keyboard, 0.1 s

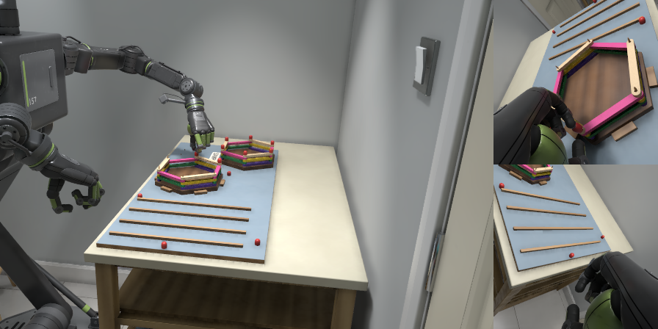R -317 417 833, 1 100 0, 83 -1 56, 8, tips 18 30 107, 18 64 108, 7 43 74, -10 40 66, -21 39 60. L -144 485 1452, 1 100 -2, -40 2 91, 8, tips 18 -30 106, 18 -62 104, 7 -44 73, -10 -40 65, -22 -39 59. Base. Camera 557, 2 34 94, 100 -5 0

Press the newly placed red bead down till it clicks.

L> z2 index 0 -1 2
